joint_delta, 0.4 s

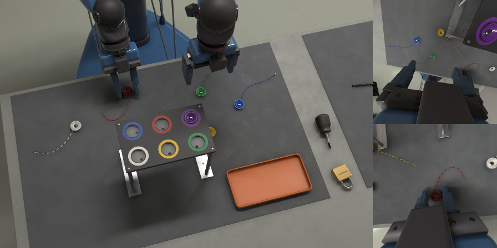R joints -20 -11 94 -13 -55 27, 451 -122 25, 50 -1 -87, -3 -100 0, 38. L joints -18 24 85 0 -109 18, 549 60 184, 0 0 -100, 0 -100 0, 94. Torso joints 845. Camera 1042 -199 1128, -37 16 -91, 33 94 3

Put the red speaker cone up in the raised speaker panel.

R501502491499507501500
